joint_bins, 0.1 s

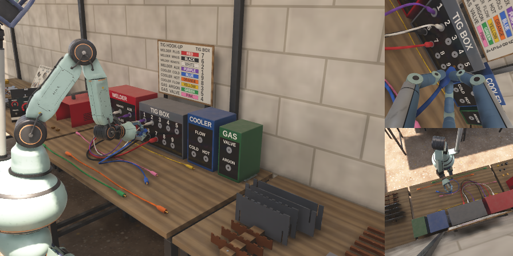R joints 23 24 145 -37 -72 67, 475 -60 187, 93 21 -29, 33 -83 46, 12, tips 0 -16 145, 8 4 144, -14 9 145. Torso joints 276. Base. Camera -529 -1393 782, 68 66 -33, 70 -71 1

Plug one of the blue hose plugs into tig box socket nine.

121 137 118 144 135 127 0 128 128 128 128 128 128 128 128 128 128 128 128 128
